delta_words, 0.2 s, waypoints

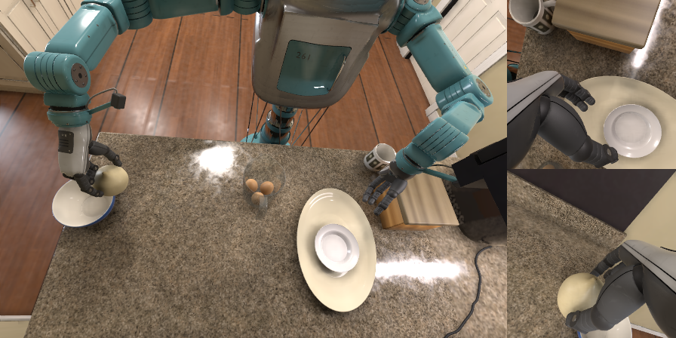R -271 509 209, 21 98 -5, -24 0 -97, 41, tips 16 8 124, 14 84 126, 6 45 63. L 394 542 182, -37 67 -64, -34 -74 -58, 71, tips 15 -4 124, 21 -89 125, 4 -90 125. Camera 708, 11 89 44, 99 -13 0

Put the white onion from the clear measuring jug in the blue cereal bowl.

R left 82 down 34 near 10 cw 12 tipleft 1 close 15t500522498i502479498m500500500 L right 0 tipnear 1 close 1t500500500i500500500m500500500
